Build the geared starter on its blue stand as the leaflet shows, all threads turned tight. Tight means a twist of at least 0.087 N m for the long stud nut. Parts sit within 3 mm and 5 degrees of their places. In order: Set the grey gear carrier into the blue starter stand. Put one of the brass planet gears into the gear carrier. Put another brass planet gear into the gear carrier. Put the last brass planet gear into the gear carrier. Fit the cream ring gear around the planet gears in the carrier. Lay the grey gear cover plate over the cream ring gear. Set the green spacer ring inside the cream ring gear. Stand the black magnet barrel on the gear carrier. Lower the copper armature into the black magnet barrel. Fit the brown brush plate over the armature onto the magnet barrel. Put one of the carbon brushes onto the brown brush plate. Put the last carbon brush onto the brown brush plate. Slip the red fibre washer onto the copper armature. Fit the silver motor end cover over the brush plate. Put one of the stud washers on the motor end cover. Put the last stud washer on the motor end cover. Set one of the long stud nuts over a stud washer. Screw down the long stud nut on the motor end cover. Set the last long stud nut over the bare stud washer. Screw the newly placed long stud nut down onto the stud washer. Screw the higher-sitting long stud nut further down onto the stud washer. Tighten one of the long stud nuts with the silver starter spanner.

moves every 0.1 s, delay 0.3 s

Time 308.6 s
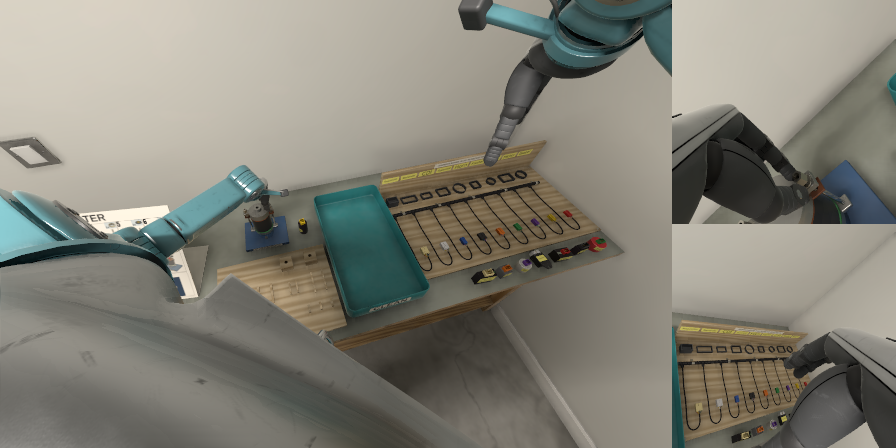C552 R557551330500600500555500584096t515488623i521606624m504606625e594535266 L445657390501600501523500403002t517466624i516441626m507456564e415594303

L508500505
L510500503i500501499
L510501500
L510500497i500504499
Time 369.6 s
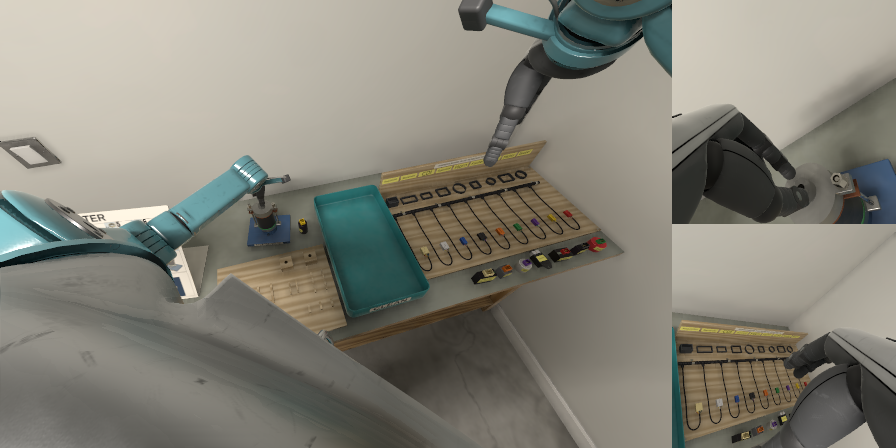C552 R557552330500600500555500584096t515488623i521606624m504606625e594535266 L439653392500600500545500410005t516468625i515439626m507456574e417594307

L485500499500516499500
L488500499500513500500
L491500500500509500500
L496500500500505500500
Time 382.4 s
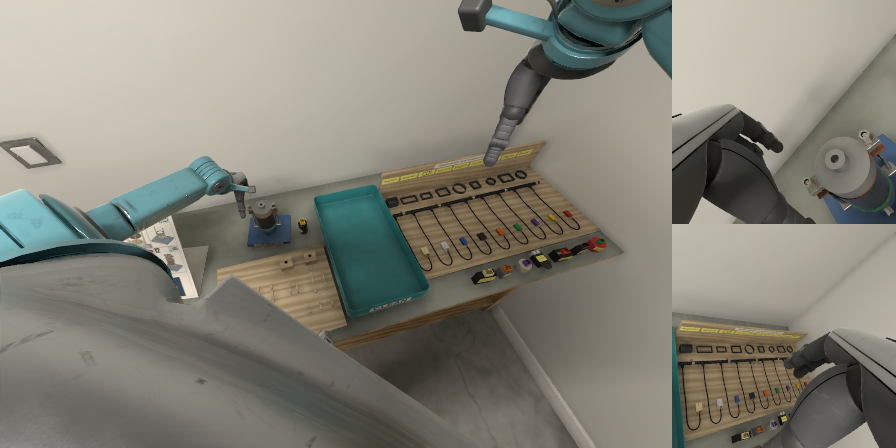C552 R557552330500600500555500584096t515488623i521606624m504606625e594535266 L430650388500600499510499401063t515508624i515404625m507456574e400581302

L509517458500498500500t500499497i501511486e497512470
L509516459500498500500t500496494i501510493e499511469
L509517459500498501500t500491487i501510498e501511469
L509516459500497501500t501489484i501505500e503511469
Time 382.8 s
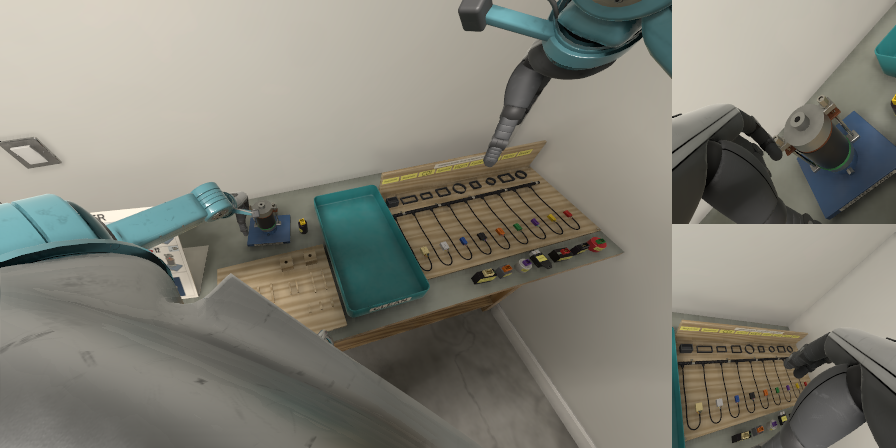C552 R557552330500600500555500584096t515488623i521606624m504606625e594535266 L433655371500600499513499401043t515496625i516421612m507456574e396584292

L509516459t501490487i501505500
L509516459500498500500t501490492
L509517459500498500500t501491497i500503500
L509517459500498500500t500495499
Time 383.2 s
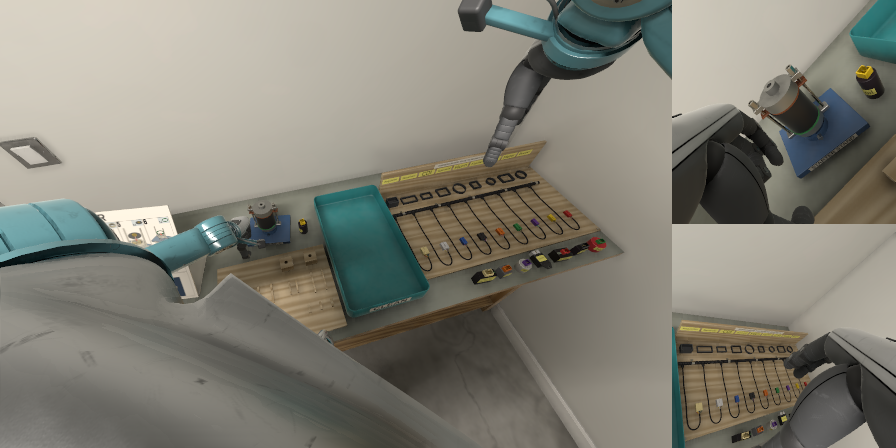C552 R557552330500600500555500584096t515488623i521606624m504606625e594535266 L437662354500600500517500401027t516486611i517430608m507456574e396589279

L509516459500498500500
L509516458500498500500t500498500
L509516459500497500500t500497500e511503467
L509517459e512502469
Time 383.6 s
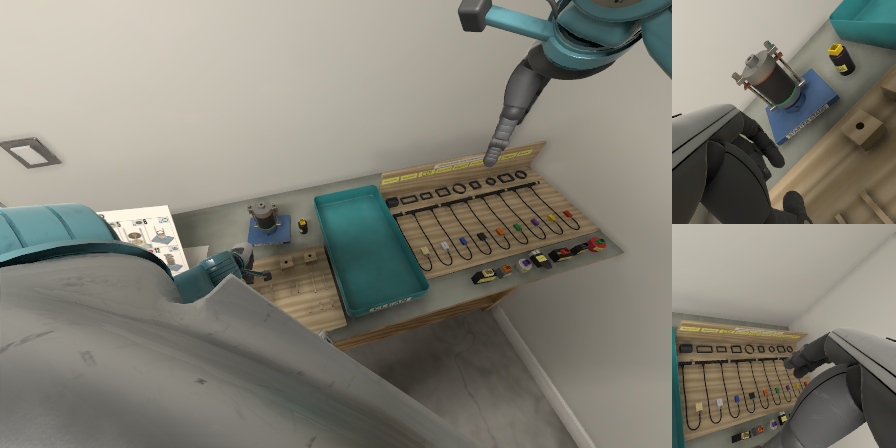C552 R557552330500600500555500584096t515488623i521606624m504606625e594535266 L441669337500600500519500402017t517477607i517433608m507456574e399592264

L509517459500498501500t500499499i500502499e514501468
L509516458500498501500t501499500i500500499e516500468
L509516459500498500500t501499500i500499500e516499469
L509516460500498500500i500499500e516498472
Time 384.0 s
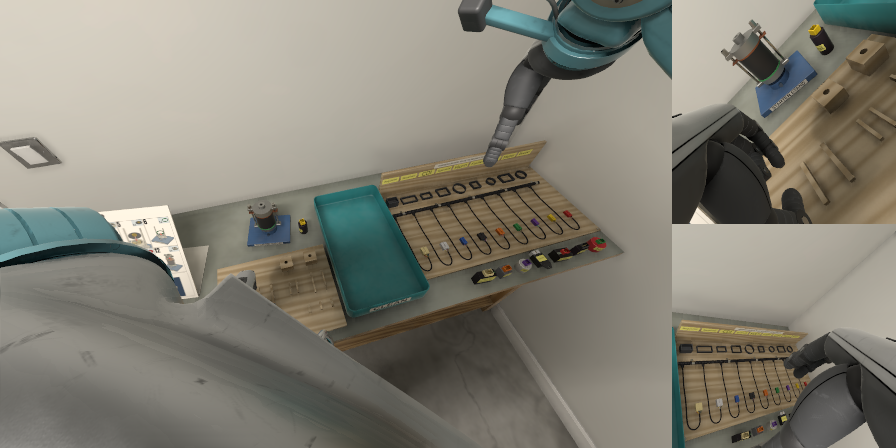C552 R557552330500600500555500584096t515488623i521606624m504606625e594535266 L444676320499600500523500403014t517474607i517433608m507456574e404594250

L508514465500498500500t500499500i500500501e510497481
L506510474e503497492
L503506485500499500500e499499498
hold
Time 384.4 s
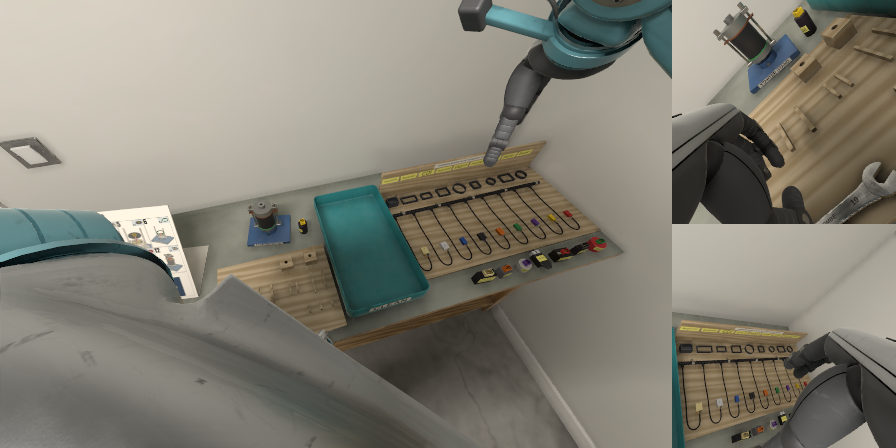C552 R557552330500600500555500584096t515488623i521606624m504606625e594535266 L448682303499600500526501403013t518473606i517433607m507456574e411594238

hold
hold
hold
L499508500
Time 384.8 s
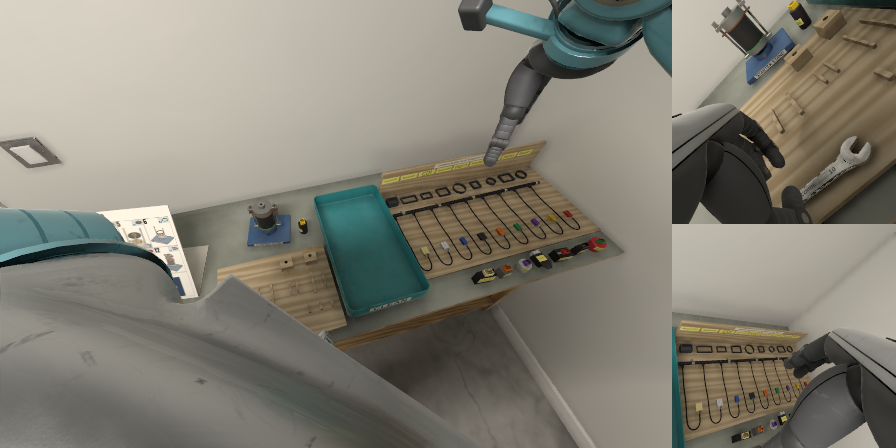C552 R557551330500600500555500584096t515488623i521606624m504606625e594535266 L449684298499600501527501404013t517473606i517434608m507456574e412593235

L499517500
L500522500500499500500e506509510
L500521500e502509515
L499516500e501507513
L500510500
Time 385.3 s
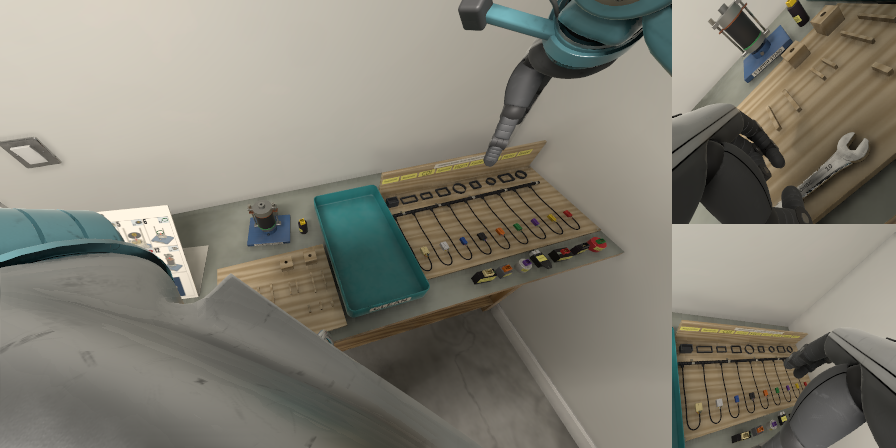C552 R557551330500600500555500584096t515488623i521606624m504606625e594535266 L449688298499600501527501404013t517473606i517434608m507456574e413594236

L500504500
hold
hold
hold
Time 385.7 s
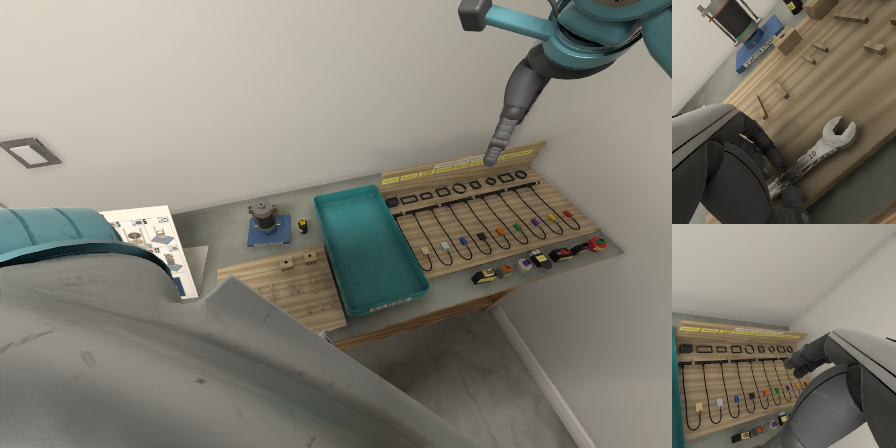C552 R557552330500600500555500584096t515488623i521606624m504606625e594535266 L449695298499600501528501404012t517473606i517434608m507456574e414597240

Lt500495500i500505500
hold
hold
Li500505500
Li500505500
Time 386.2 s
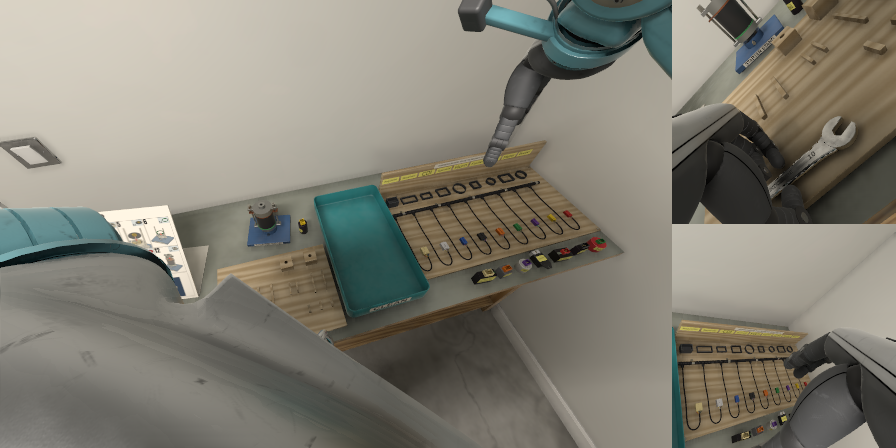C552 R557552330500600500555500584096t515488623i521606624m504606625e594535266 L449695298499600501528501404010t517471606i518435608m507456574e414597240

Lt500498500
Lt500497500i500505500
Lt500499500i500502500
Lt500500499i500502499
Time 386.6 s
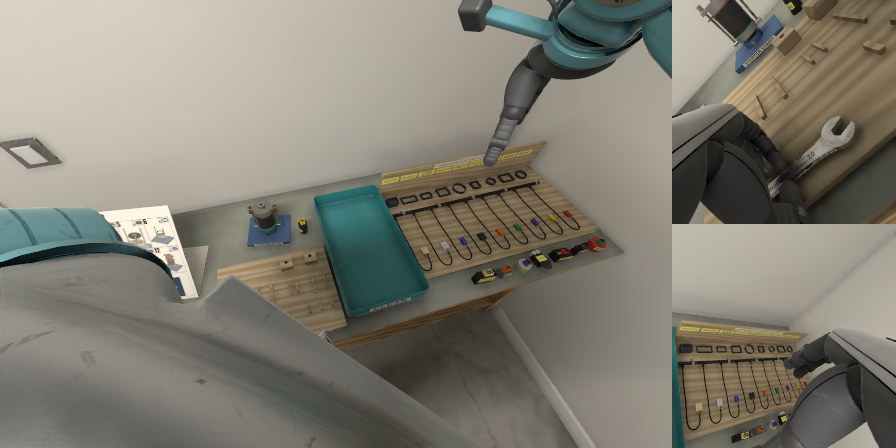C552 R557552330500600500555500584096t515488623i521606624m504606625e594535266 L449695298499600501528501404004t517468606i518441608m507456574e414597240

Lt501498498i501503498m500500497
hold
Lt501496499m500500497
Lt500497499i500503499m500500497
Lm500500497
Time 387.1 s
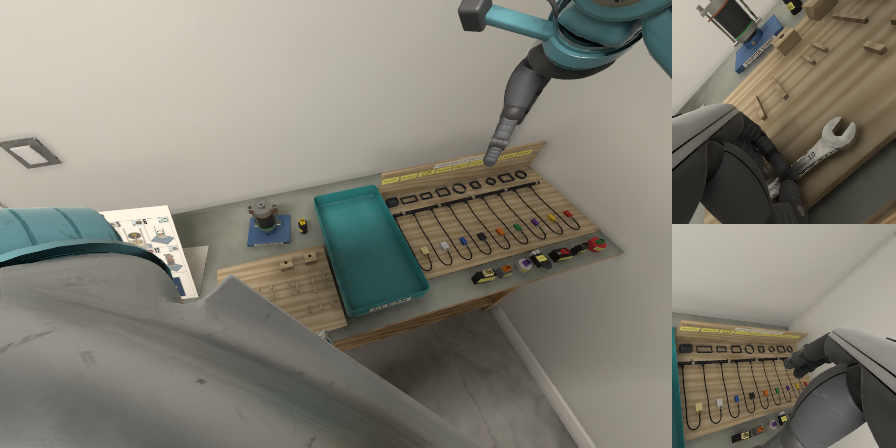C552 R557552330500600500555500584096t515488623i521606624m504606625e594535266 L449695298499600501528501404003t517467606i518442607m507456574e414597240

Lm500500497
L500499500m500500497
L500496500
L500492502
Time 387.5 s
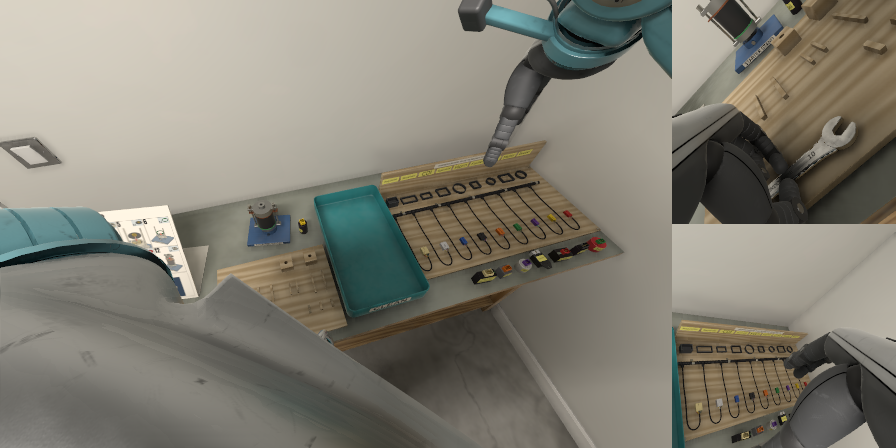C552 R557552330500600500555500584096t515488623i521606624m504606625e594535266 L449695298499600501528501404002t518466606i518442607m507456569e414597240

L499486509
L498483518
L497488530
L496496540
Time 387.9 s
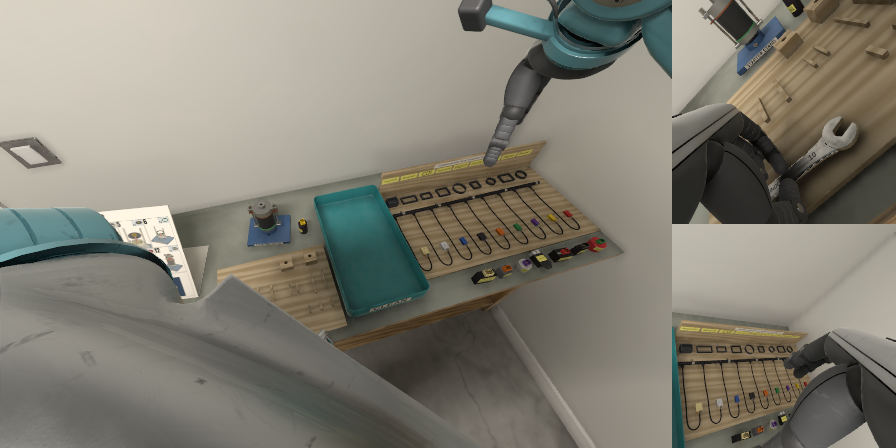C552 R557552330500600500555500584096t515488623i521606624m504606625e594535266 L449692298499600501528501404001t518466606i518442608m507456566e413597240

L496499545
L496501544e498508532
L496506536e501508529
L497512526
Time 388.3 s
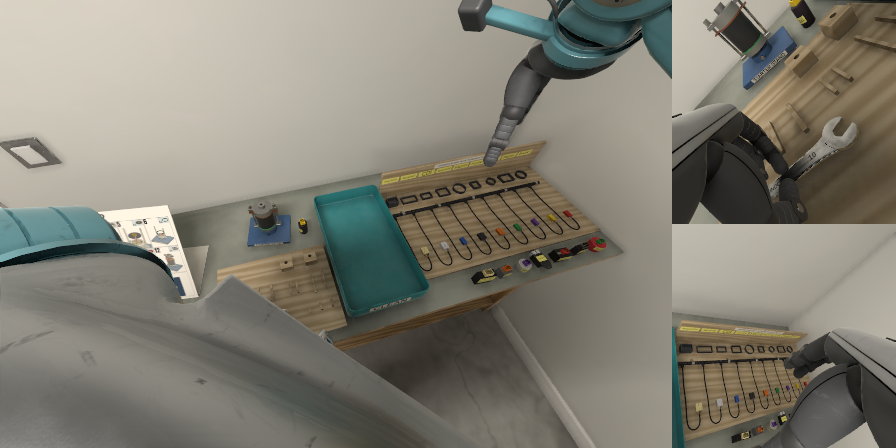C552 R557552330500600500555500584096t515488623i521606624m504606625e594535266 L448689311499600501528501404001t518466606i518442608m507456566e411597246

L498513514
L500509505
L500505500
Li501504498m500500499
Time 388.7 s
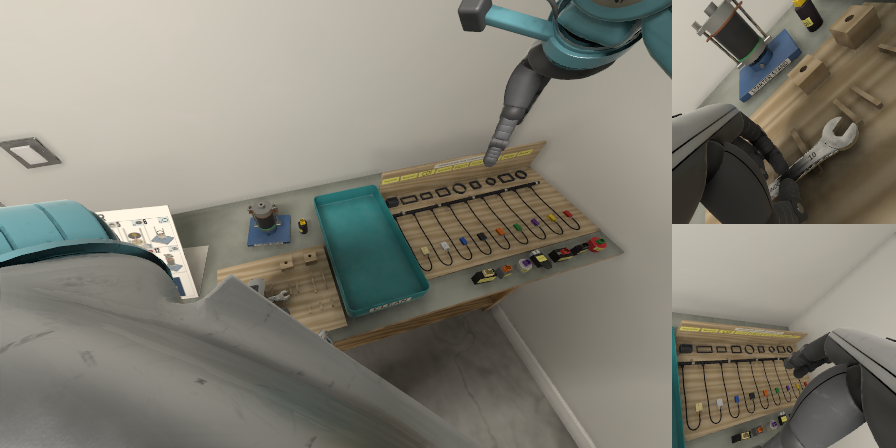C552 R557552330500600500555500584096t515488623i521606624m504606625e594535266 L446692325499600500528501404001t518466606i518442608m507456566e411601257

hold
hold
L500500500
hold
hold
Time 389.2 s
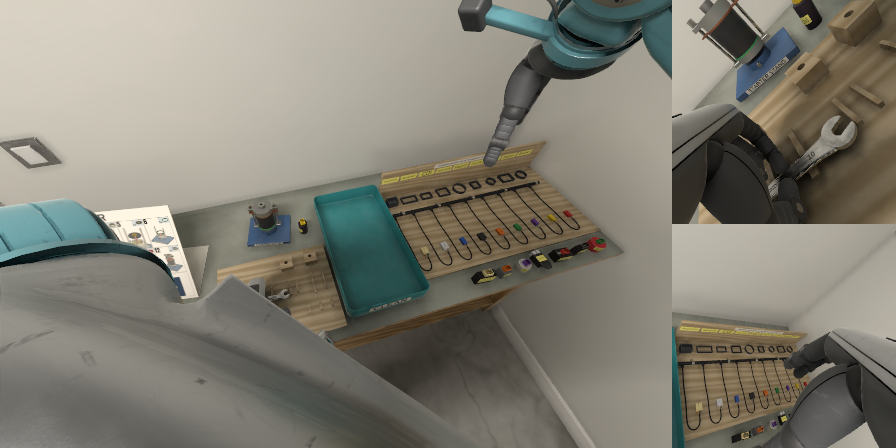C552 R557552330500600500555500584096t515488623i521606624m504606625e594535266 L446693326499600501527501404001t518466605i519442607m507456566e413602259

hold
L500500500
hold
hold
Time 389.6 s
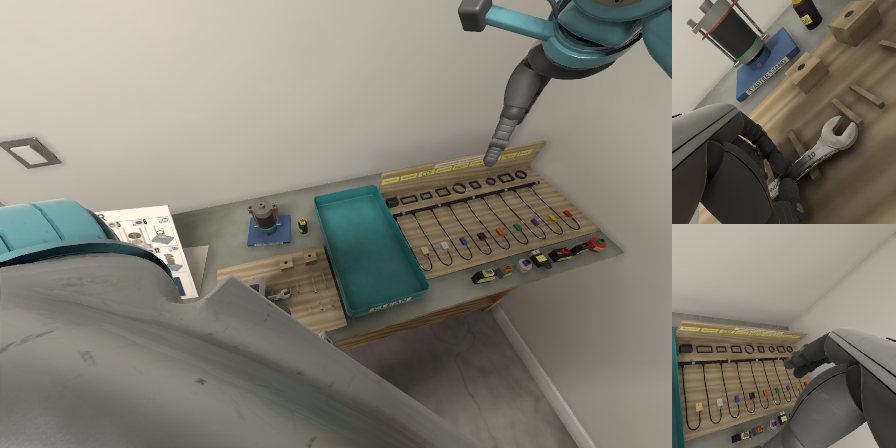C552 R557552330500600500555500584096t515488623i521606624m504606625e594535266 L446693326499600501528501404001t518466606i519443607m507456566e413602259

hold
Lt500498499i500503499
Lt500499500i500501500
Lt500501500i500499500
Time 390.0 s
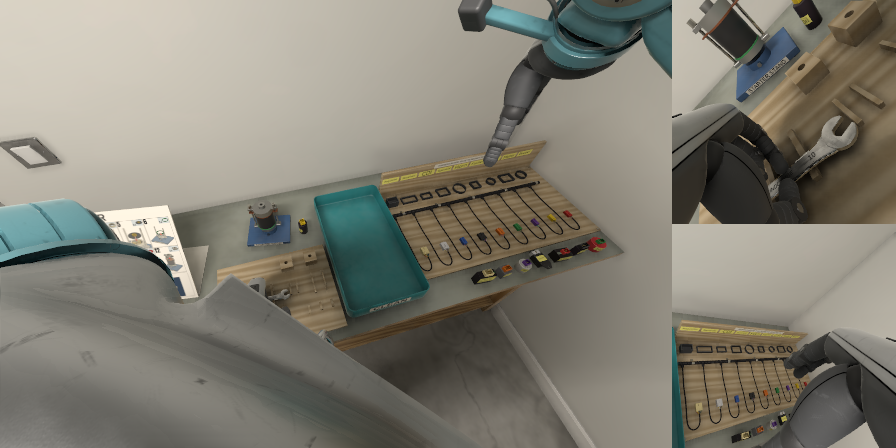C552 R557552330500600500555500584096t515488623i521606624m504606625e594535266 L446693326499600501528501404001t518466606i519443607m507456566e413602259

Lt500502500i500498500
Lt500503500
Lt500503501i500497500
Lt500505500i500494500m500500502
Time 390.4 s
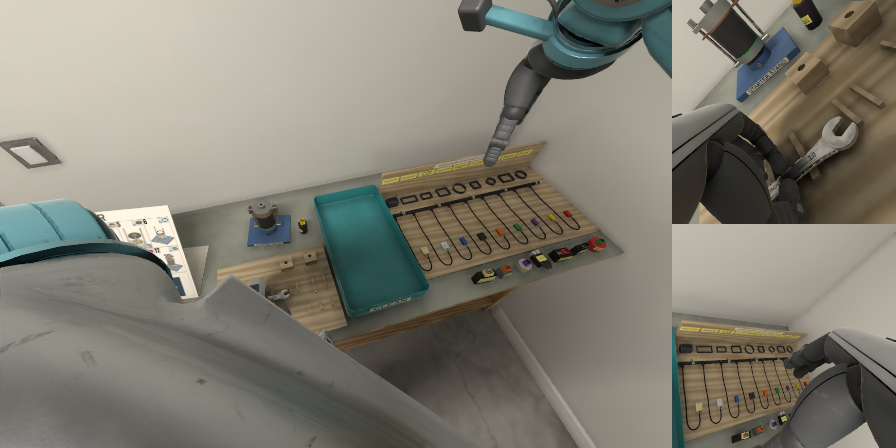C552 R557552330500600500555500584096t515488623i521606624m504606625e594535266 L446693326499600501528501404002t518466606i519442608m507456566e413602259

Li499494500m500500505
Lm500500506
Lm499500506
hold
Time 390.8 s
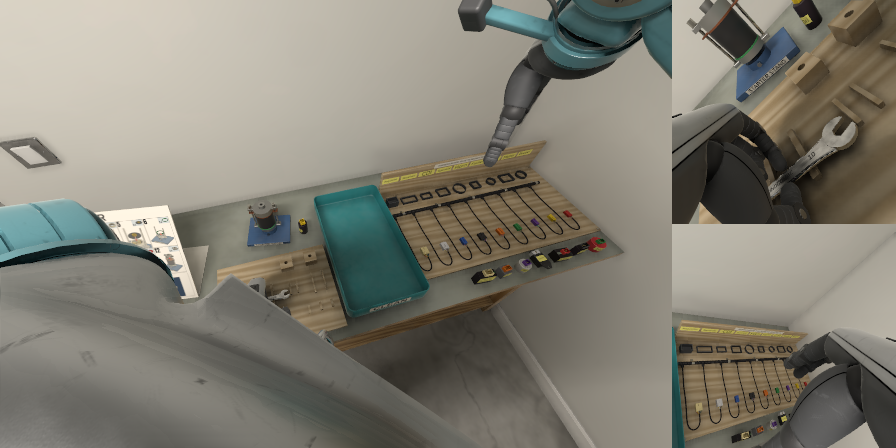C552 R557552330500600500555500584096t515488623i521606624m504606625e594535266 L446693326499600501528501404009t518471606i518437608m507456566e413602259

hold
L500501500499500500500m500500501
L500502499498501499500m500500501
L500502500497501499500
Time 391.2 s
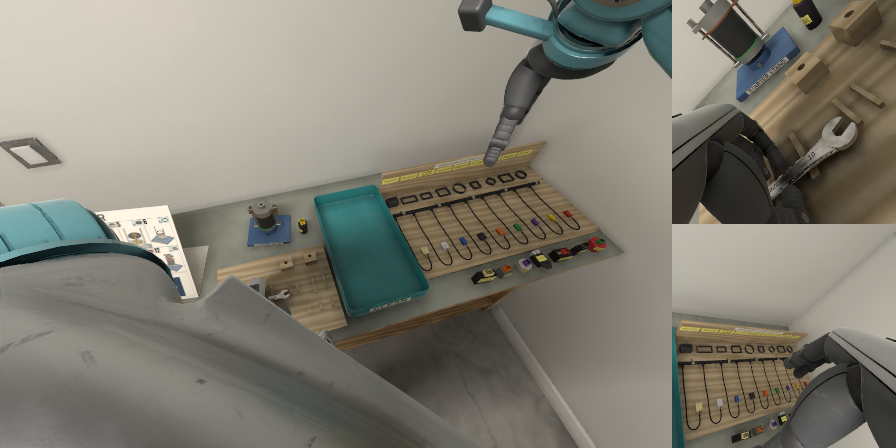C552 R557552330500600500555500584096t515488623i521606624m504606625e594535266 L446693326499600501528501404012t518473606i518434608m506456573e413602259

L500501500497501499500
L500500501497501499500
L500500500497501499500
L500500501497501499500
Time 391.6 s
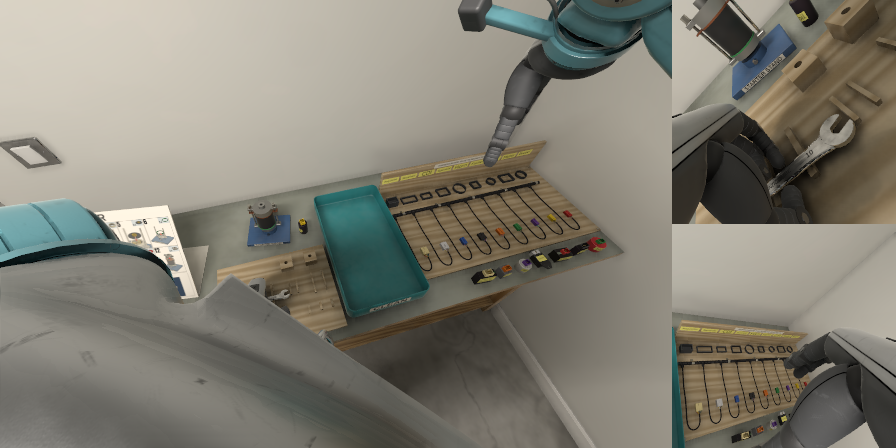C552 R557552330500600500555500584096t515488623i521606624m504606625e594535266 L446694325500600498527498404012t518473606i517434608m506456574e412602260

hold
L500500501498500499500
L500500500497501499500
L500500501497501499500
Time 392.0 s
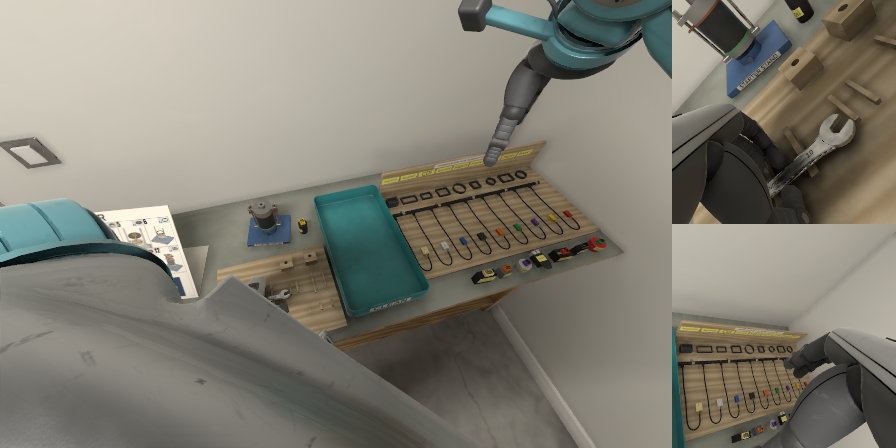C552 R557552330500600500555500584096t515488623i521606624m504606625e594535266 L446694326501600494525494403012t518473606i517434608m506456574e411601262

L500500501497501499500
L500500500497501499500
L500500500497500499500
hold
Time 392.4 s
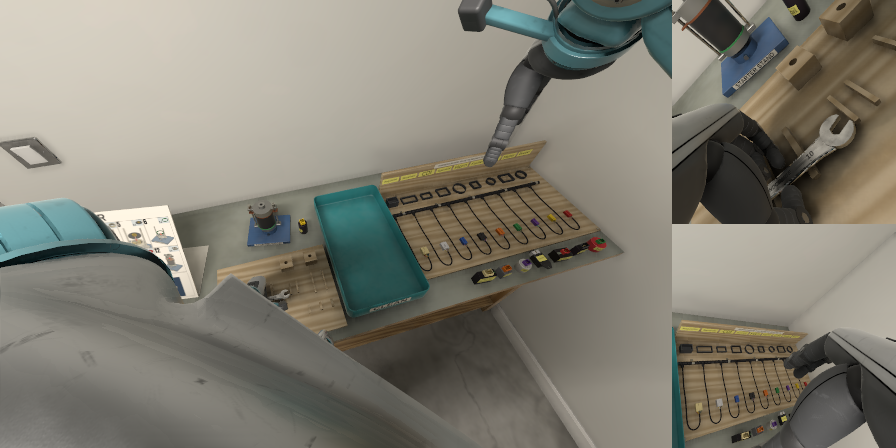C552 R557552330500600500555500584096t515488623i521606624m504606625e594535266 L446694326502599490524490404012t518473606i517434608m506456574e410601264

hold
hold
Lt500495501i501505500
hold
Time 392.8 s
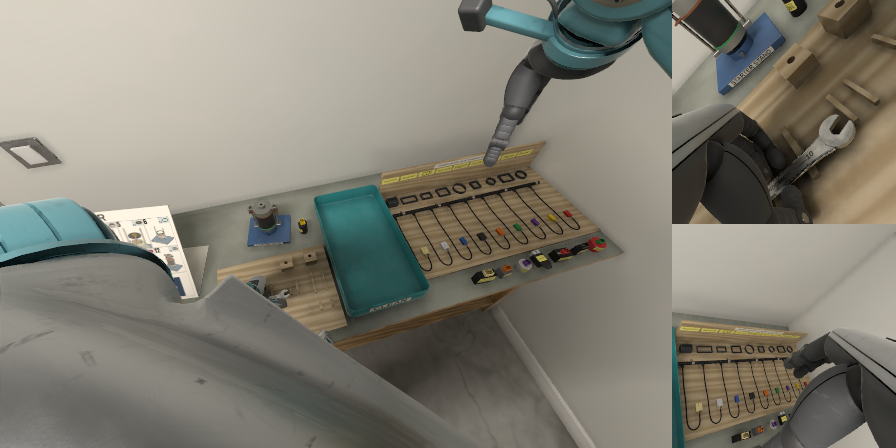C552 R557552330500600500555500584096t515488623i521606624m504606625e594535266 L446694326503599487524486404012t518473606i517434608m506456574e409600266

Lt500496500i500505500
Lt500498500i500505500
Lt500498500i500505500
Lt500498500i501505500
Lt500502499i500501499
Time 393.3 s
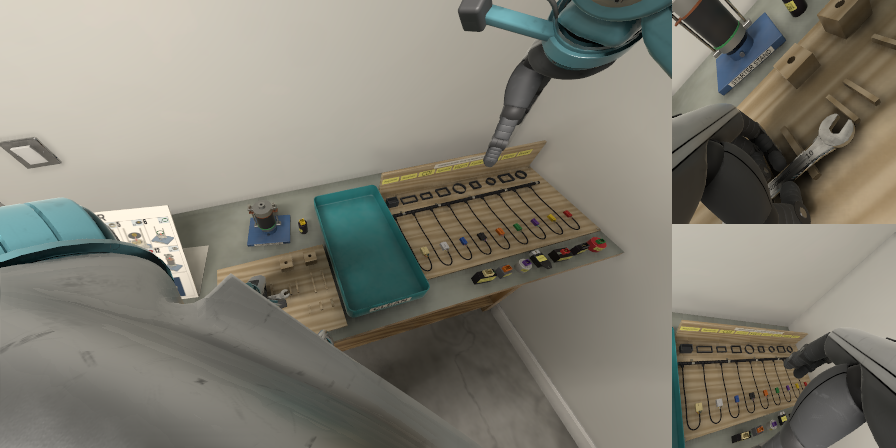C552 R557552330500600500555500584096t515488623i521606624m504606625e594535266 L446694326503599487524486404005t518468607i518439608m506456574e409600266

Lt500499498i500503498m500500499
Lt501495497i501505496m500500497
Lt501492497i501506497
Lm500500497
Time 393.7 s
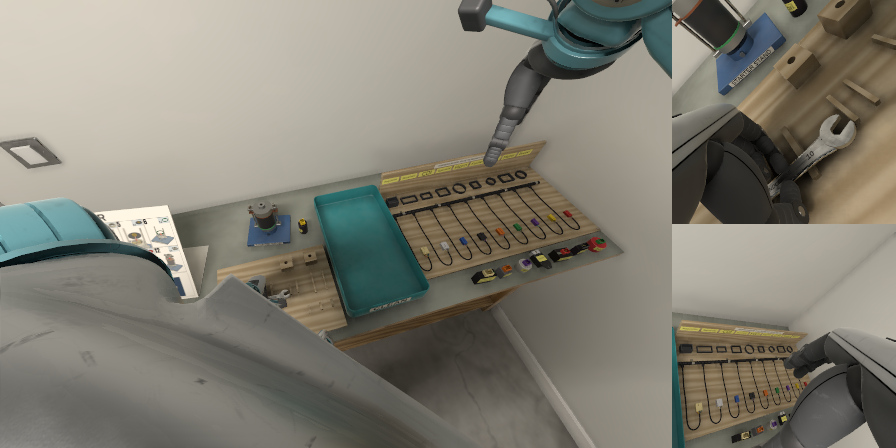C552 R557552330500600500555500584096t515488623i521606624m504606625e594535266 L446694326503599487524486404004t518468606i518442608m506456574e409600266

Lt500493497i501507497m500500497
Lm500500497
Lt500497499i500504499m500500497
Lt500498500i500503500m500500497
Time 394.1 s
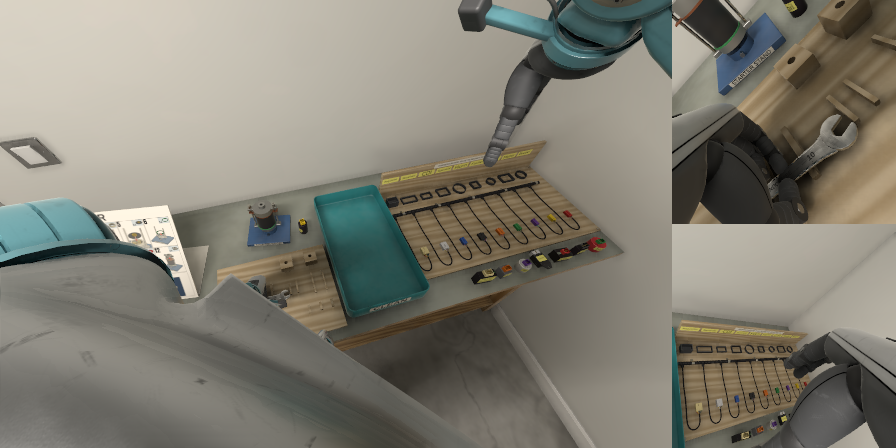C552 R557552330500600500555500584096t515488623i521606624m504606625e594535266 L446694326503599487524486404001t518466605i519443607m506456571e409600266

hold
Lt500498499m500499500
L500501500
L500498501500499500500
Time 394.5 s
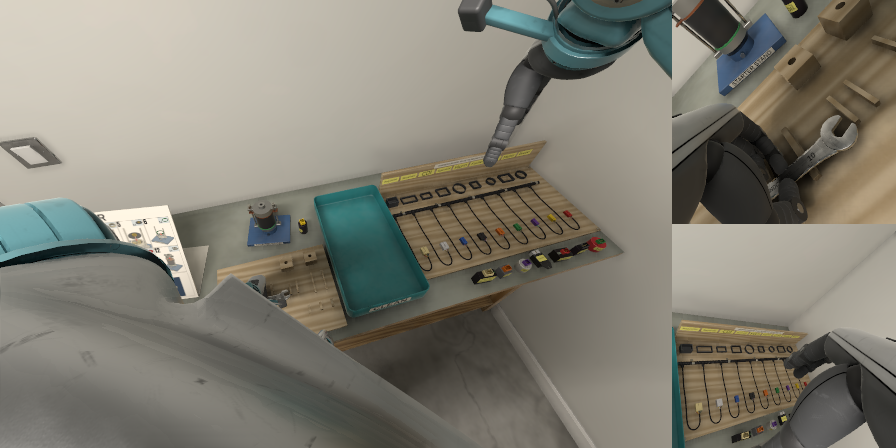C552 R557552330500600500555500584096t515488623i521606624m504606625e594535266 L446693326503599487524486404001t518466606i518443608m506456567e408600266

L500494503500497500500i501503498m500500501
L501489510499491500500
L502487516498486500500m500501501
L503484521498482500500
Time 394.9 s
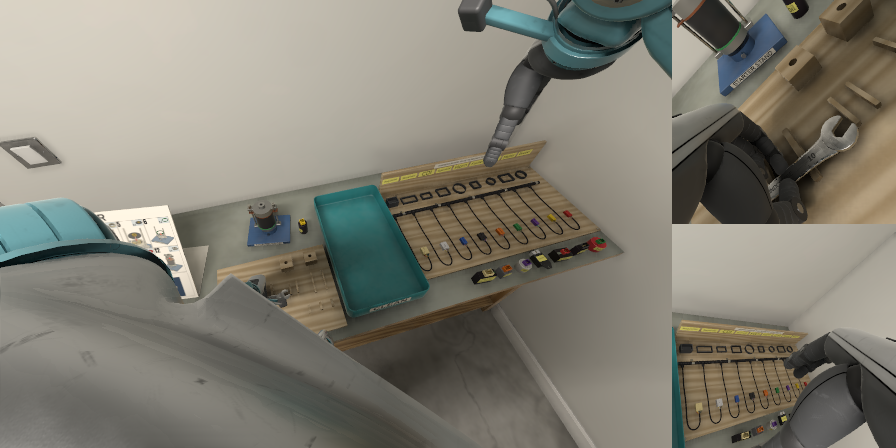C552 R557552330500600500555500584096t515488623i521606624m504606625e594535266 L447693326504599487525486404001t518466606i518443608m506456567e408600266

L503483522498481499500
L503483523498480499500
L503483523498480500500
L503483523498480500500e517508517
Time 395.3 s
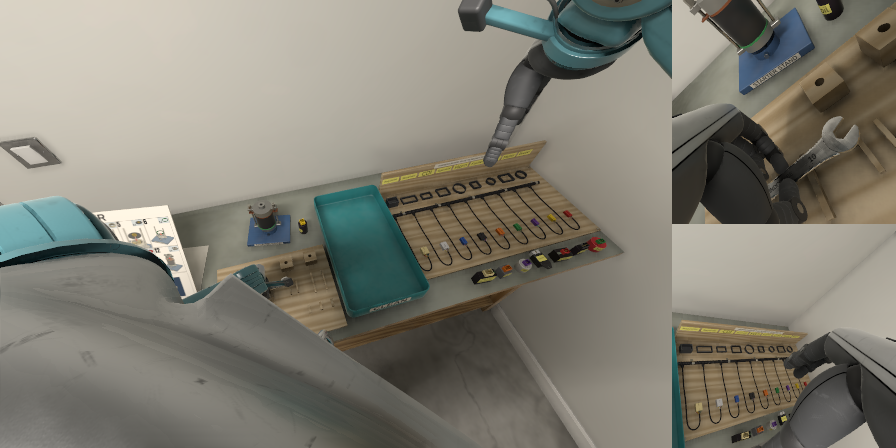C552 R557552330500600500555500584096t515488623i521606624m504606625e594535266 L447687333507599486544484412001t518466606i519443608m506456568e411602267

L503483523498480499500
L502484523498480499500
L502484522498480499500
L502483522497480500500
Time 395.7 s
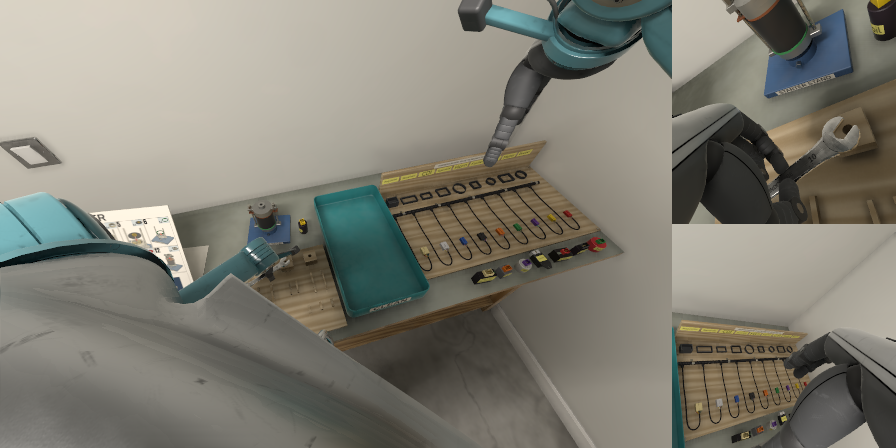C552 R557552330500600500555500584096t515488623i521606624m504606625e594535266 L449680342512598486567481429001t518466606i519443608m506456568e418606273

L503483523497480500500
L503483523498480500500
L503483523498481499500
L503483522498481499500
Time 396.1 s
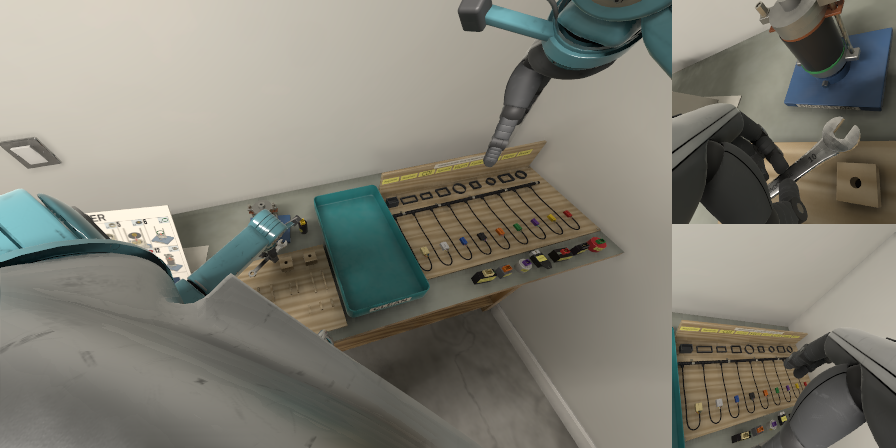C552 R557552330500600500555500584096t515488623i521606624m504606625e594535266 L450673352518597486585478452001t518466606i519443608m506456568e427608281

L503483522498480500500
L502483523498480500500
L502484522498481500500
L502486519498483500500
